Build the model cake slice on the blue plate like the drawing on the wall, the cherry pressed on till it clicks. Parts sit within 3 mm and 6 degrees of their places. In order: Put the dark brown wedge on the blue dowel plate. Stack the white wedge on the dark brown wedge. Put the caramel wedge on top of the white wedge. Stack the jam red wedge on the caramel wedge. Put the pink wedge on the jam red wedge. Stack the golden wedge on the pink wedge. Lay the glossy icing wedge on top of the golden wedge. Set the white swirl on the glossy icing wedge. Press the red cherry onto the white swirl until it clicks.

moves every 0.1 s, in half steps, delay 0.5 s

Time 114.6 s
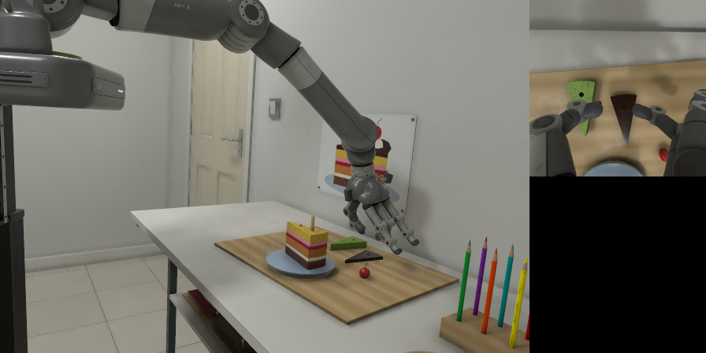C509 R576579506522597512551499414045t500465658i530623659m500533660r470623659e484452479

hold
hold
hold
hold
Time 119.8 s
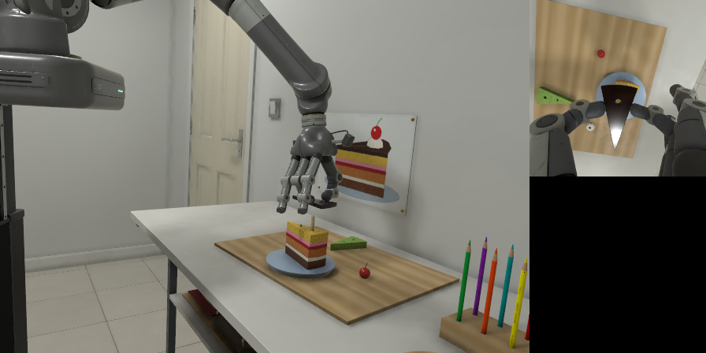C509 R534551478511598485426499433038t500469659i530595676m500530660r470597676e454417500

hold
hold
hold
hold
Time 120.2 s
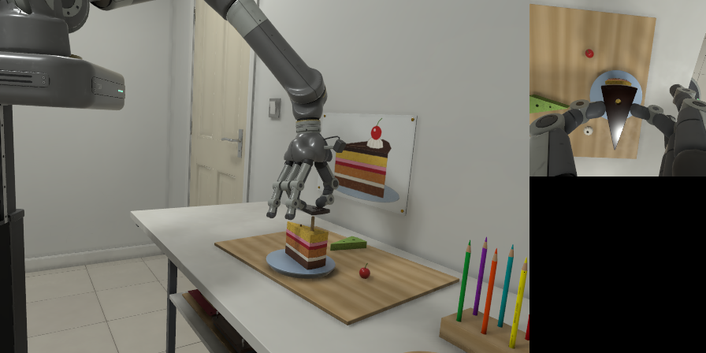C509 R531554476510598484421498439038t500469659i530595676m500530660r470597676e454418501

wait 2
R500502500500502500500
R499506497502504501500
R499510497
R501510498
R500510500
R499510502
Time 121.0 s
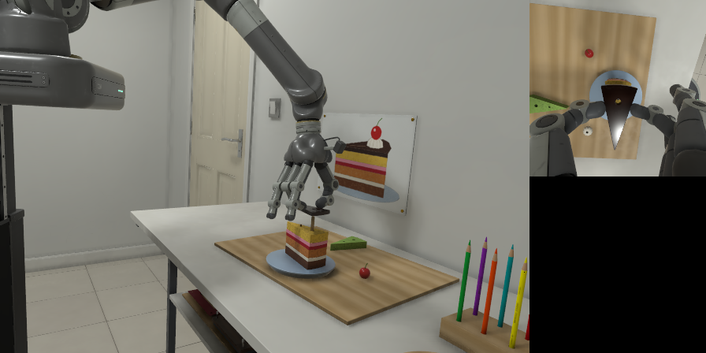C509 R531554476509598484421498439038t500469659i530595676m500530660r470597676e454419501

R499510502
R500510500
R500510500
R500510500
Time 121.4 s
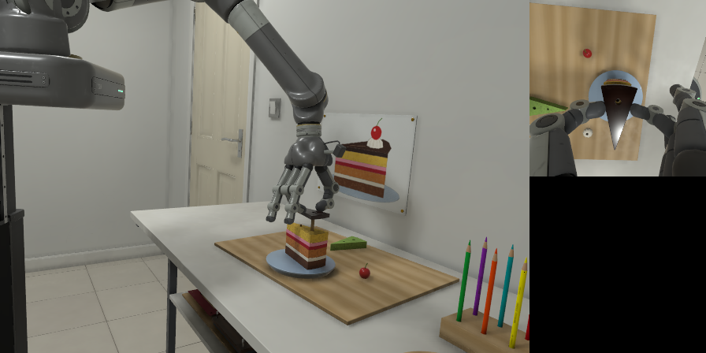C509 R531557475509598485420498440038t500469659i530595676m500530660r470597676e455420501

R500510500
R501510498
R501510498
R498510499
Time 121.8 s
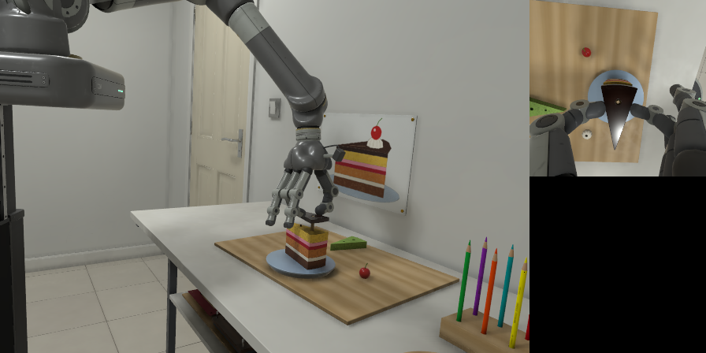C509 R531559475509598485420498440038t500469659i530595676m500530660r470597676e456421501

R498510499
R500512500
R500512500
R500510500
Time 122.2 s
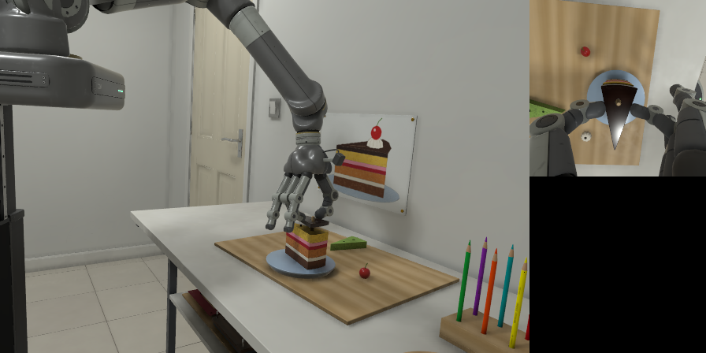C509 R531561475509598485420498440038t500469659i530595676m500530660r470597676e457423501

R500508500
hold
hold
hold
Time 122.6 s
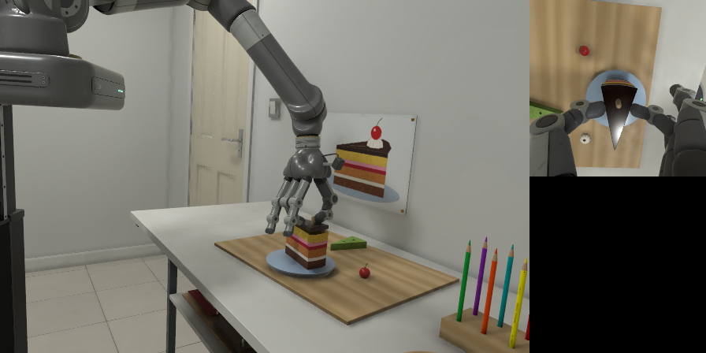C509 R531564475509598485420498440038t500469659i530595676m500530660r470597676e457425502

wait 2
Rt500507497m500489496
Rt500500499m500499500
Rt500498500m500501500
Rt500497500m500503500
Rt500495500m500505500
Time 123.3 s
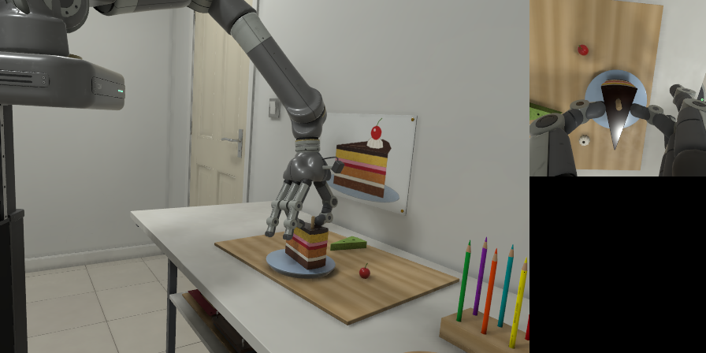C509 R531565475509598485420498440038t500469659i530595676m500530660r470597676e458426502

Ri500513493m500504500r500512493
Ri500517491m500502500r500519488
Rt500499500i500517490r500520487
Ri500515489r500515489
Ri500511491r500510492
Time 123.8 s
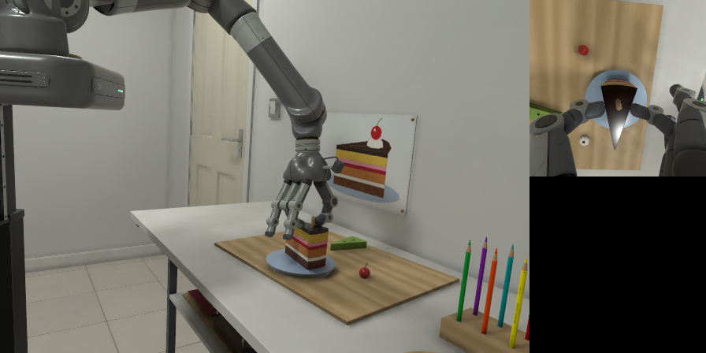C509 R531565475509598485420498440039t500468658i530595676m500530660r470597676e458426502

Ri500511491r500507494
hold
R498494499500498500500
R498484499500496500500i500502498
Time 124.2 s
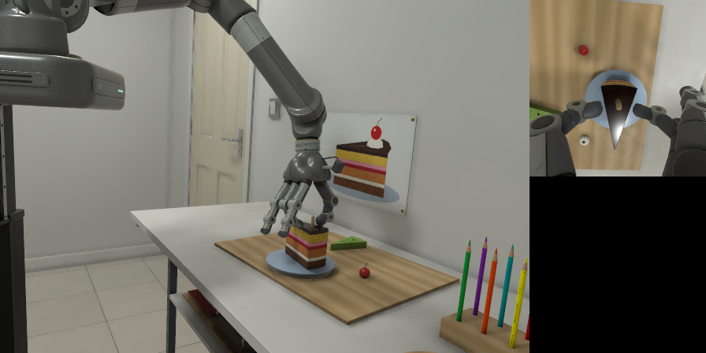C509 R531565475509598485420498440047t500464658i530610669m500534661r470613666e458426502

R500472500498488499500r500501499
R499464502497476498500
R498456508496464495500
R498454512494456494500
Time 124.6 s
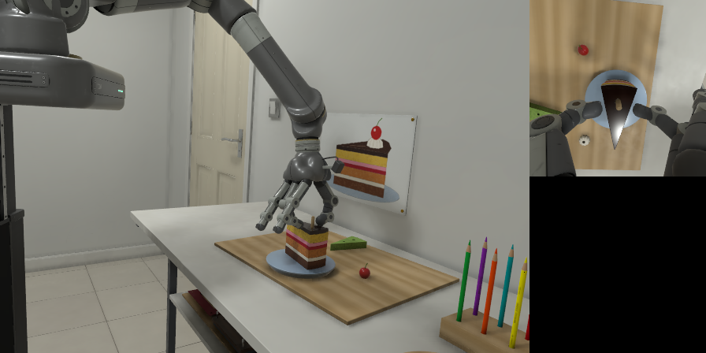C509 R531565475509598485420498440047t500464658i530621659m500534661r470623659e458426502

R497456519494452494500
R495464525495448493500
R495472529495448493500
R494480531496448491500
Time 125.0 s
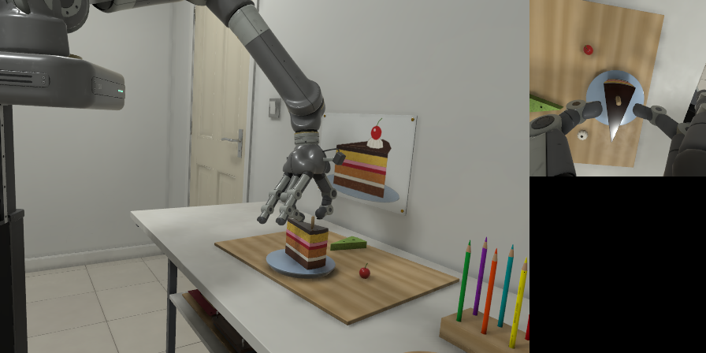C509 R531560476511598484427498432047t500464658i530624657m500534661r470624657e456421501

R496488537498448492500
R497494539498448492500
R495502543499448490500
R493506546500448491500
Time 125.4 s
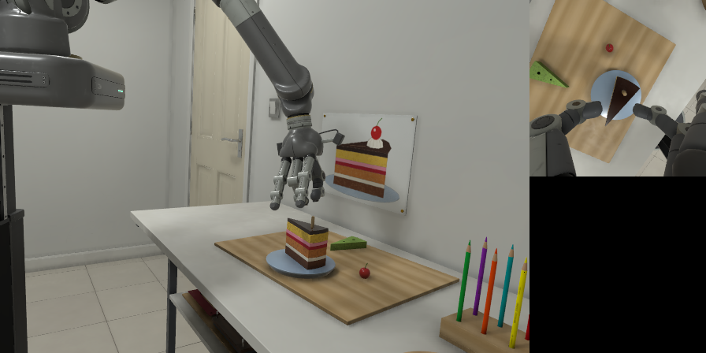C509 R530550480522597487456497410047t500464658i530624657m500534661r470625657e451409497

R493510549502448492500
R495516550505448491500
R496522553505448491500
R496526553505448491500
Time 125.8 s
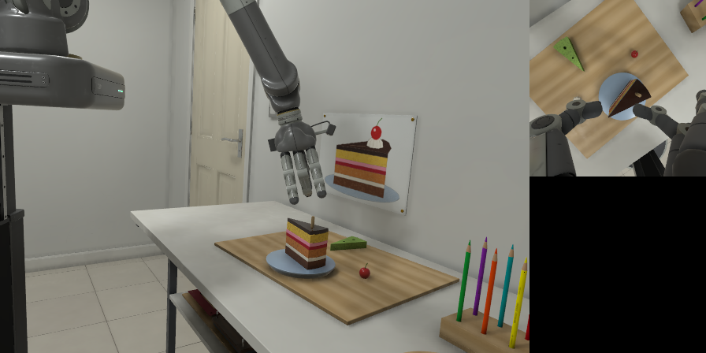C509 R530547488531595495495496400047t500464658i530624657m500534661r470625657e451401491

R493534553507446492500
R493542553508446493500
R497554551509448496500
R498570549509452496500
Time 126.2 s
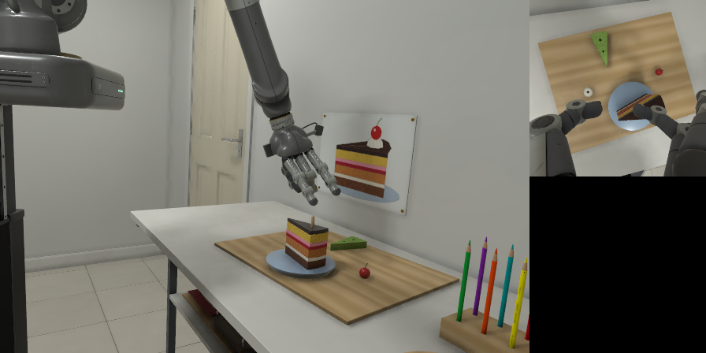C509 R529550499538592509534495406047t500464658i530624657m500534661r470625657e460398479

R498582540509460496500
R499586527506472497500
R497576514504484500500
R497558505502492501500
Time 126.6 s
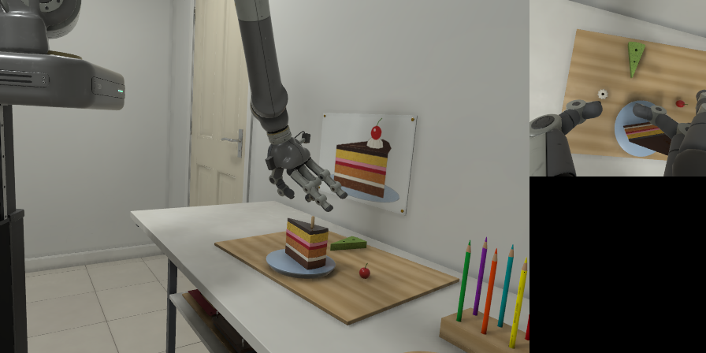C509 R527557511536589527569494428047t500464658i530624657m500534661r470625657e473404466

R498538499502498501500
R499522497e506522501
R499512497
hold
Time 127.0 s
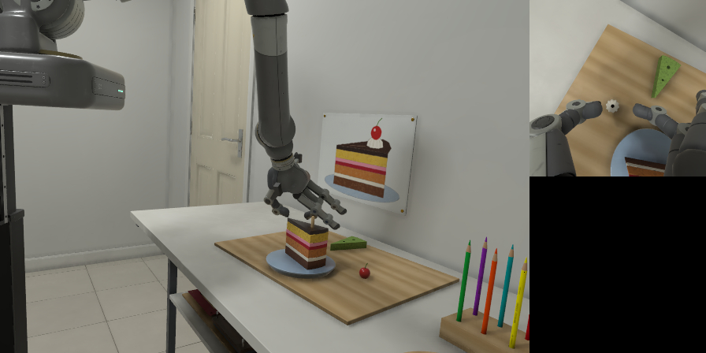C509 R527573521529587541587494451047t500464658i530624657m500534661r470625657e487423456

hold
hold
hold
hold
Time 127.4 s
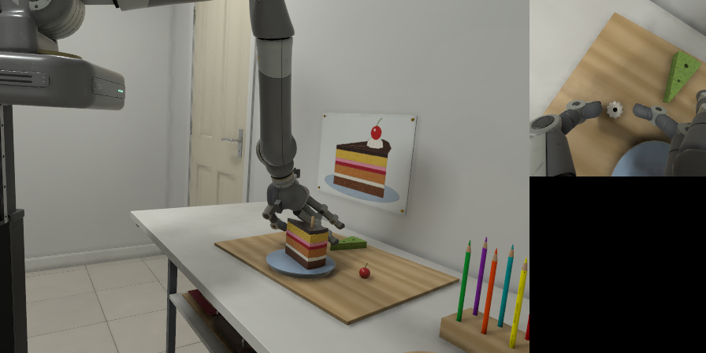C509 R527582522527586543589495454047t500464658i530624657m500534661r470625657e491432455

R498500499500496500500t500504500m500496500
R499500497500490500500
R499498493500484500500m500495500
R498498492500482500500t500503499m500498499
R497500494500484500500t500506498i500497503m500492497r500496504
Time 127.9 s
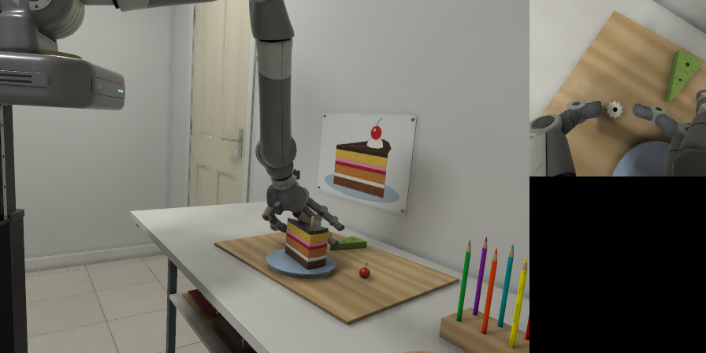C509 R527583522527586543589495454047t500464658i530624657m500534661r470625657e491433455

R498500495500488500500t500503499i500499501m500496498r500499501
R499500497500492500500t500505498i500496504m500491497r500494505
R499500497500494500500t500499501i500502499m500503502r500502498
Rm500504502
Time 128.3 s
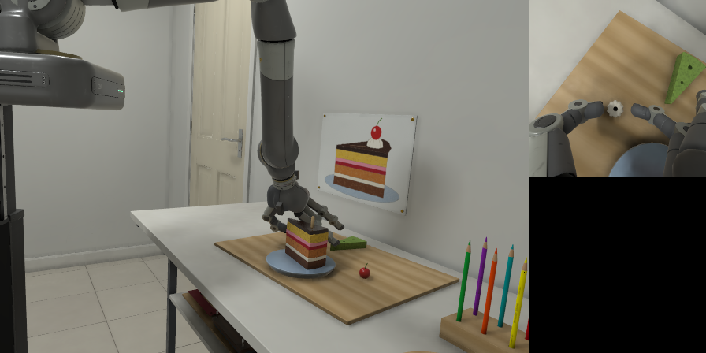C509 R527583521524586544592495461040t500467658i530624657m500530660r470625657e492434451

hold
hold
Rt500499500
hold
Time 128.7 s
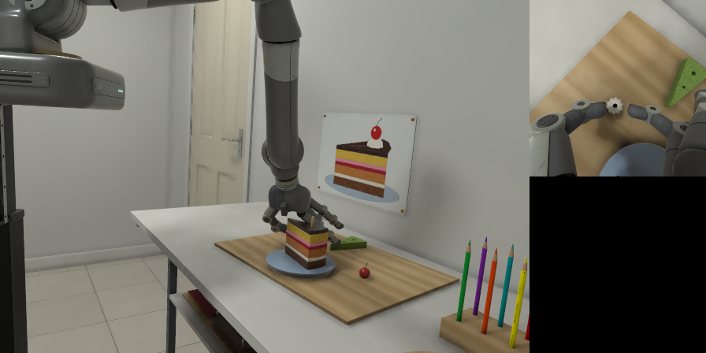C509 R526582520520586546595494470030t500471657i530623658m500525658r470622659e494435446

hold
R498510499
R498522499501500503500
R499528502
R502526501
R500520500
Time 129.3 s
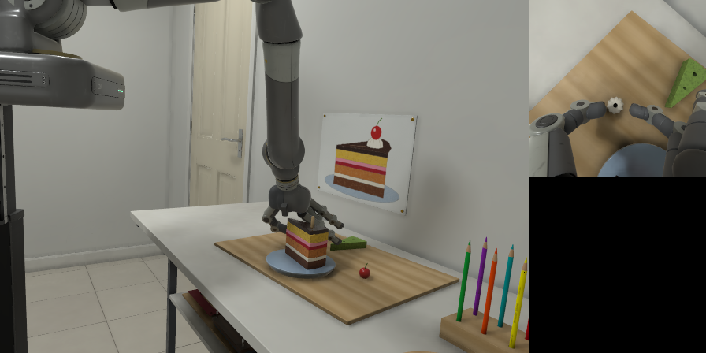C509 R526582520519586547596494471035t500470658i530624657m500528660r470625657e494435445

R498512499
R498506499
hold
hold
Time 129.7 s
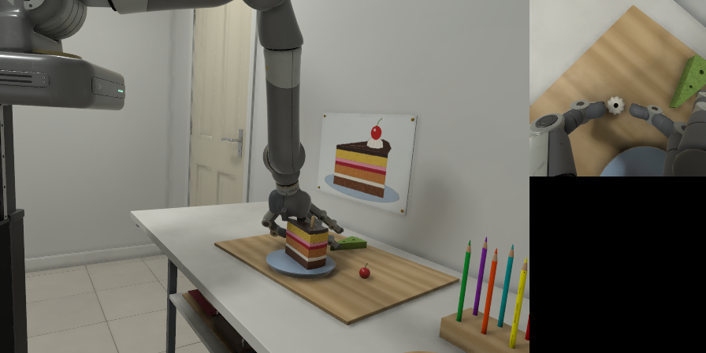C509 R526586520518586547596496471035t500470658i530624657m500528660r470625657e495440444

hold
hold
Rt500505500m500495500
hold
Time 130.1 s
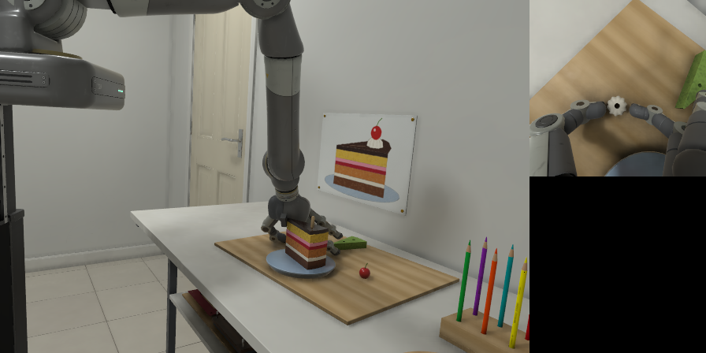C509 R526589520518586547596496471035t500470658i530624657m500528660r470625657e495442445

Rt500505500m500495500
Rt500503500m500495500
Rt500502500m500495500
Rt500502500m500495500
Rt500499499m500498499
Rt500502498i500497503m500495497r500495504
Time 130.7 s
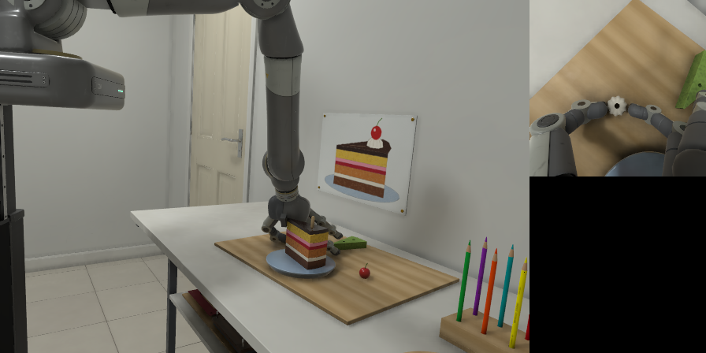C509 R526590520518586547596496471030t500472658i530624657m500525660r470625657e495442445

Rt500505497i500493506m500491495r500493506
Rt500506497m500491495r500493506
Rt500508497i500492506m500489495r500492506
Ri500492506r500492506
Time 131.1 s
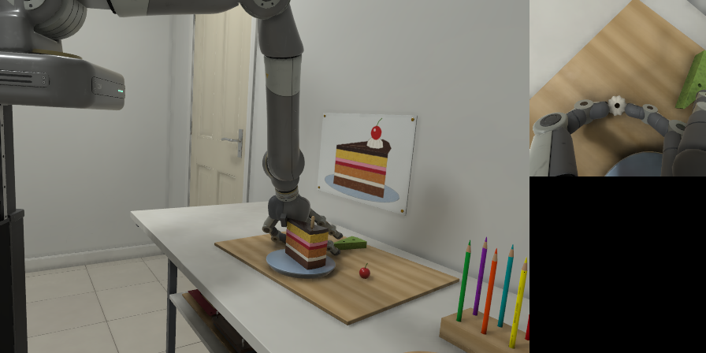C509 R526589520518586547596496471024t500475658i530624657m500521661r470625657e495442445

Ri500492506r500492506
Ri500492505r500492506
Ri500492505
R497496501i500493505r500492506
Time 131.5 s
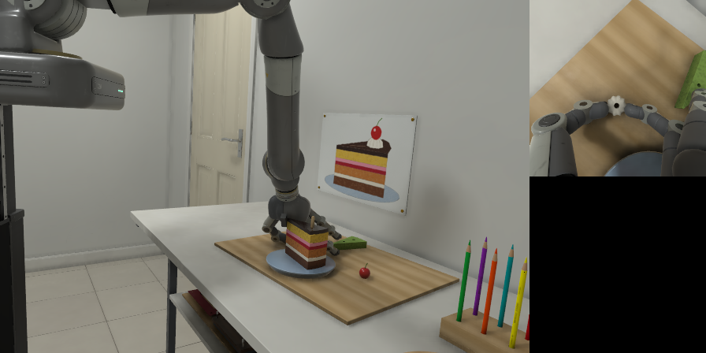C509 R526589520519586547596495471024t500474658i530619662m500521660r470622660e495442445

R497486501502502501500i500492505
R500470496502506501500i500495503r500492505
R502452488501510503500i500501499r500492505
R503436474499514502500i500501499r500492505
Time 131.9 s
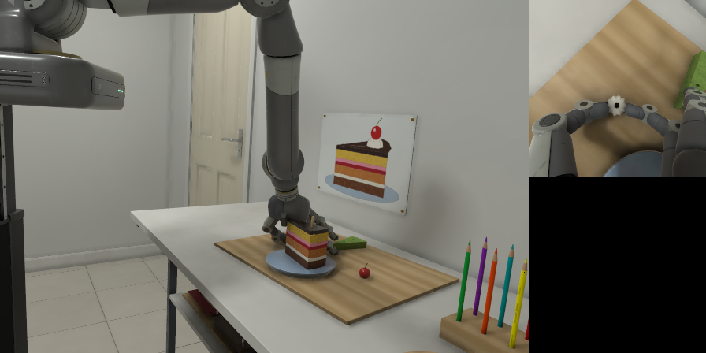C509 R526589520519586546595495471023t500474658i530610668m500521660r470619662e495442446

R505426457500520500500i500499500r500492505
R508424440500524500500r500492505
R509426425500526500500i500497501r500492504
R512432417500526500500i500496502r500494503
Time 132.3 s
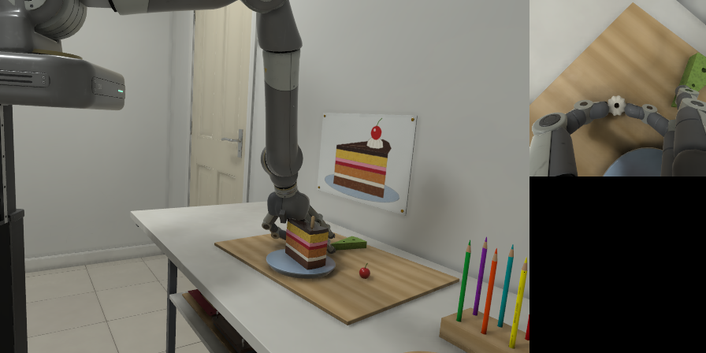C509 R526586520520586546595495469023t500474658i530601674m500521660r470611667e494438446

R513438411500526500500
R512444408499526502500i500496502r500497501
R513450411499524502500
R511462419500522500500e473458467
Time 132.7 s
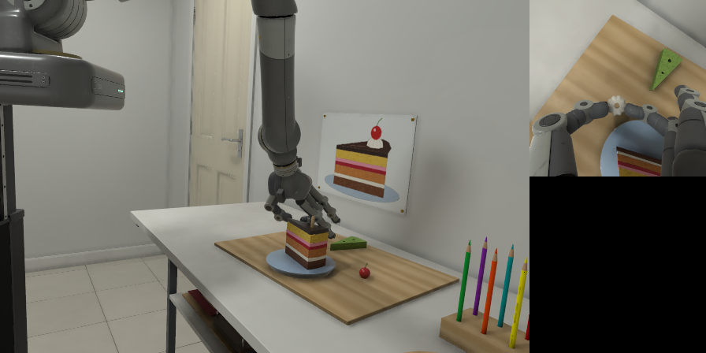C509 R527570511526586543589495455023t500474658i530601674m500521660r470602673e490421443

R509478430500520500500
R509494448500514500500
R506508464500510500500
R503516481
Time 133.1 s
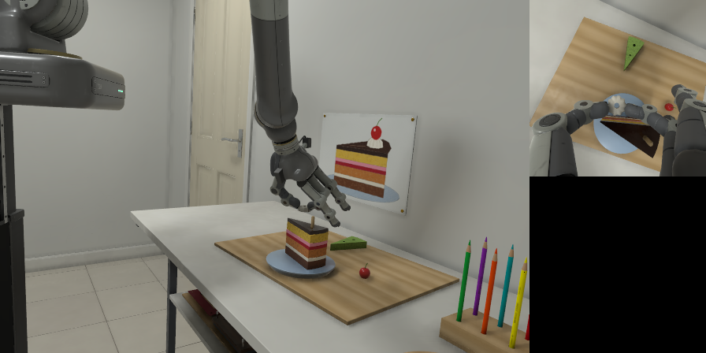C509 R529556491535586537578495438023t500474658i530597676m500521660r470596676e483406433

R502514492498502499500
R501508498
hold
hold
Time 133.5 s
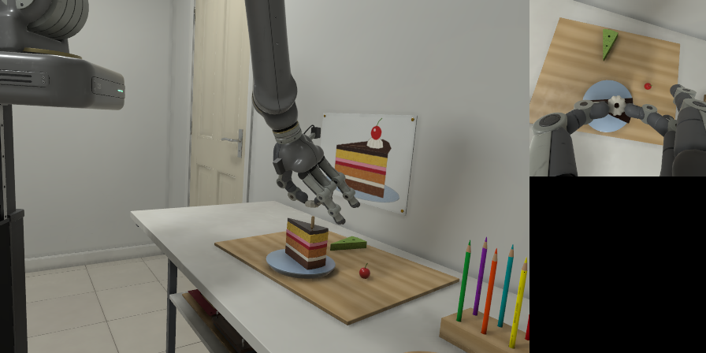C509 R531551476539586532569495427023t500474658i530596676m500521660r470594676e478400426

hold
hold
hold
hold
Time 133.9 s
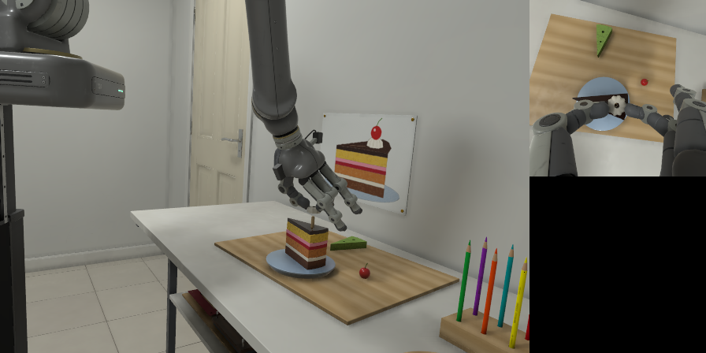C509 R532553473540586530567495426023t500474658i530596676m500521660r470594676e480402425

hold
R500504500
R499508502
R499510502
R500512500
R500514500
R500518500
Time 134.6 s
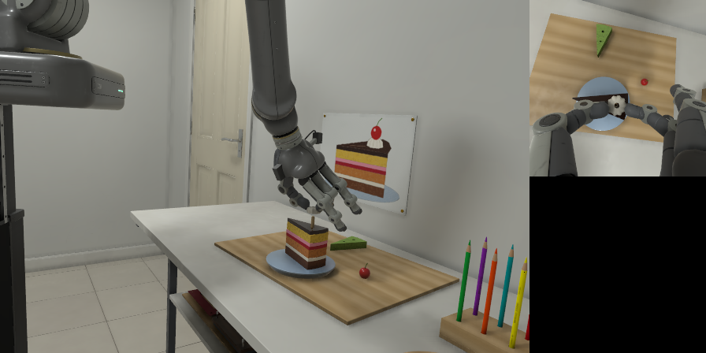C509 R532554473541586530567495426023t500474658i530596676m500521660r470594676e480402426

R500522500
R498524499
R498518499
R500512500
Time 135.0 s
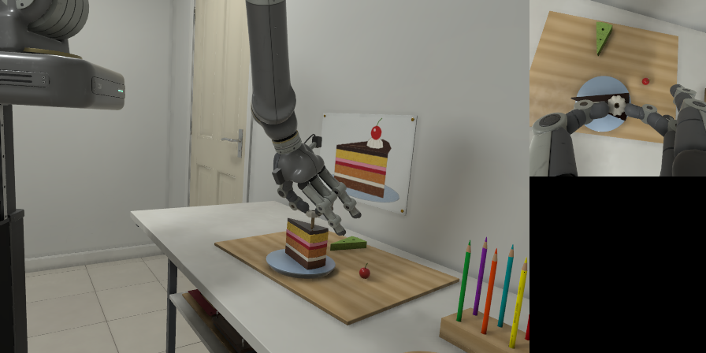C509 R532556473540586530567495426023t500474658i530596676m500521660r470594676e481404426

hold
hold
hold
hold
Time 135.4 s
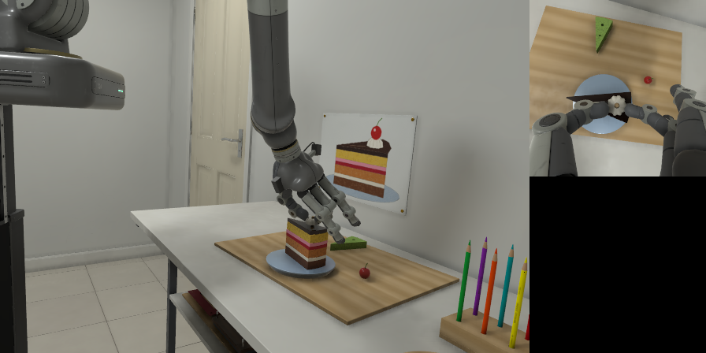C509 R532561473540586530567495426023t500474658i530596676m500521660r470594676e484408426

hold
Rt500504498m500494498
Rt500500499m500499500
Rt500498500m500502500
Rt500497500m500503500
Rt500495501m500505500
Rt500497500i500514492r500514493
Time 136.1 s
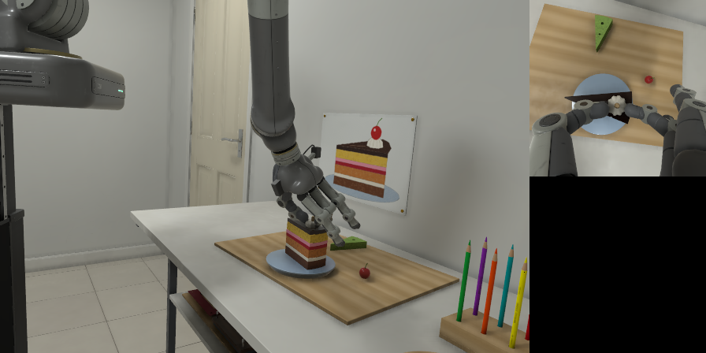C509 R532562473541586530567495426023t500474658i530596676m500521660r470594676e484409426

Rt500499500i500520488r500520489
Ri500522486r500522487
Ri500516489r500516489
Ri500511492r500512491
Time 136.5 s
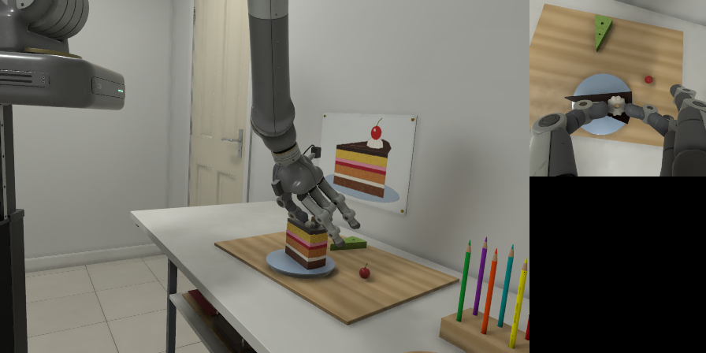C509 R532562473541586530567495426026t500473658i530596676m500522660r470594676e484409426

Ri500507495
Ri500503497r500505496
hold
hold
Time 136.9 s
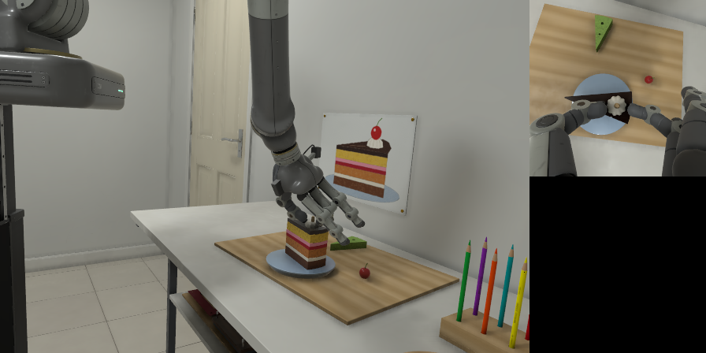C509 R532562473541586530567495426032t500471658i530613666m500526661r470612667e484409426

R500494500i500501499
R502482501500502500500
R513474498500504500500
R531470494500506500500
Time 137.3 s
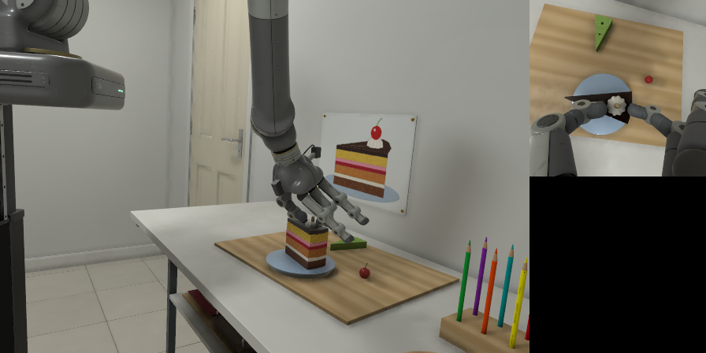C509 R532562473541586530567495426032t500471658i530623658m500526661r470624658e484409426

R556478490503510499500
R581488486503514499500
R589506483501514498500
R588524485499512497500
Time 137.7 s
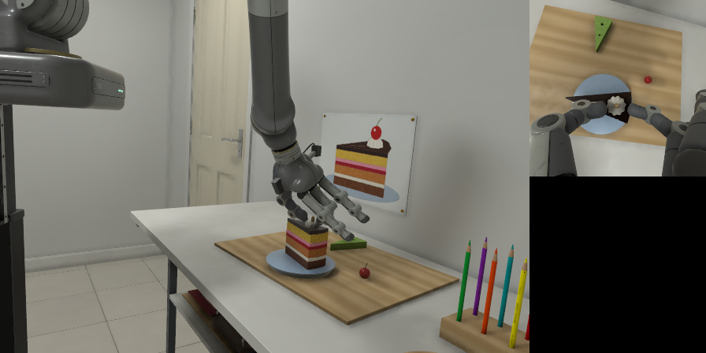C509 R532560473541586530566495425032t500471658i530624657m500526661r470624658e483407426

R576548487501510498500
R560570490501508498500
R539580492
R520578497499504497500
